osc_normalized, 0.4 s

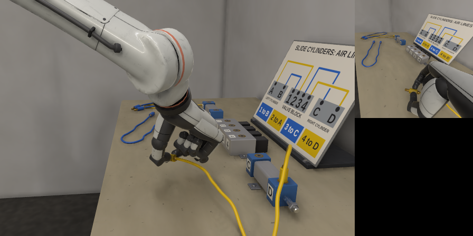R 676 11 50, -21 32 -93, 89 45 -5, 0, tips 24 51 154, 26 80 156, 9 65 88, -15 62 78, -32 60 71. Base. Camera 533 -594 332, 24 93 -28, 97 -25 0

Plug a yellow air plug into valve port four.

[0.270, 0.219, 0.228, -0.579, -0.205, 0.047, 1.00, 0.000, 0.038, -0.024, 0.005, -0.037, -0.029, 0.000, -0.007, 0.008, 0.000, 0.000, 0.000, 0.000, 0.000, 0.000, 0.000, 0.000, 0.000]
